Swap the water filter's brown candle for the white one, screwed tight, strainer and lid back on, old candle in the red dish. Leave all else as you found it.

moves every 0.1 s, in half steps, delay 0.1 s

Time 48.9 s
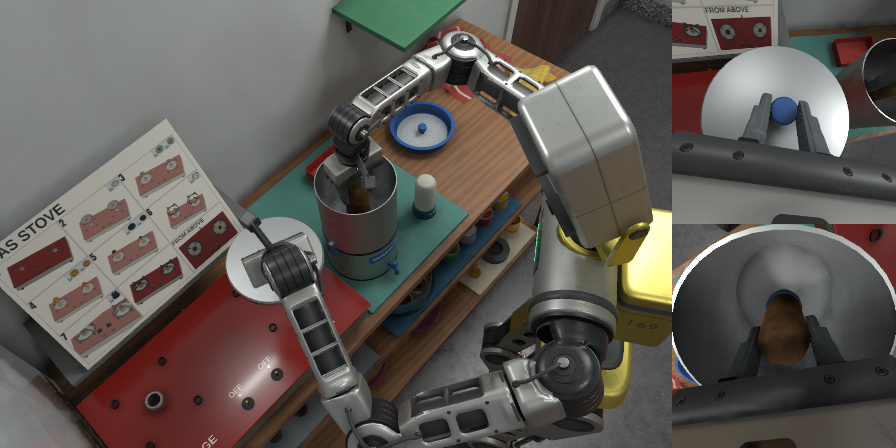C557 R491755436500600500416500446050e546709482 L452730389472574561591500542029e494737309

R509394516497510508500
R519398529495518515500
R527414541491524519500
R531430548488526522500
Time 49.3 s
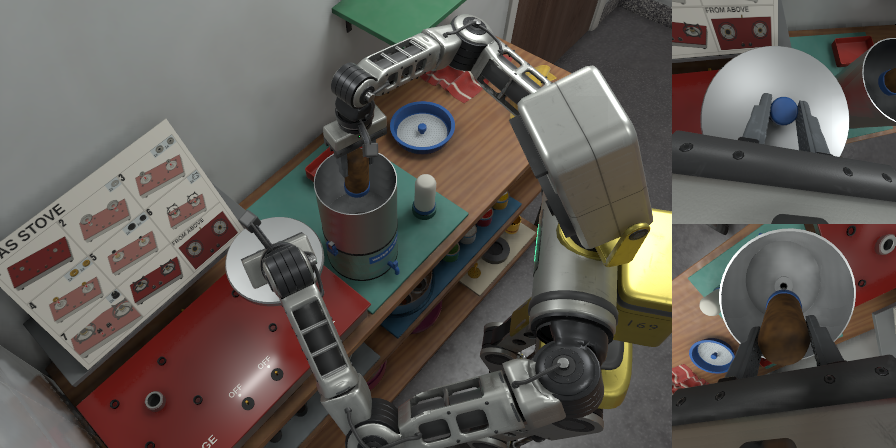C557 R493734439494600498413494451050e550701483 L452730389472574561591500542029e494737309

R531440551488528522500
R531446551486528524500
R529456549485528522500
R529470549484528521500
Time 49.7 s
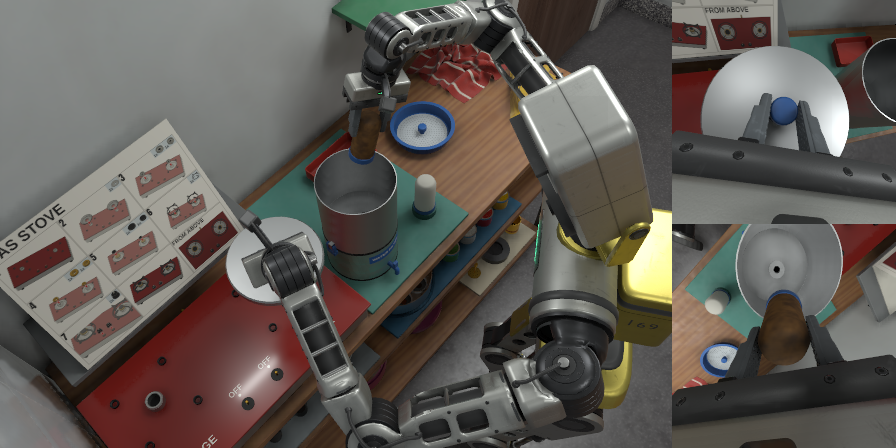C557 R499721450476597492408475471050e564700492 L452730389472574561591500542029e494737309

R529486546481526518500
R528500545478526518500
R527518543478526518500
R524534541477526516500
